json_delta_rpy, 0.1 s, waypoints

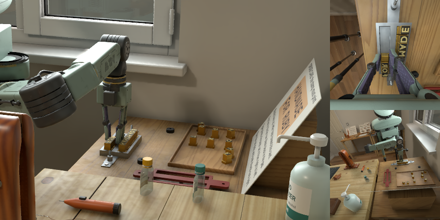R 513 41 40, 0 0 -100, 97 -23 0, 22. Base. Camera 635 -1395 585, 1 95 -31, 100 0 4

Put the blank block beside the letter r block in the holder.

{"arm": {"position": {"x": 0.0, "y": 0.1, "z": 0.1}, "rotation": {"roll": 0.0, "pitch": 0.0, "yaw": -0.4}, "grip": 0.20}, "base": {"forward": -0.1, "left": -0.2, "turn_left": 0.0}}
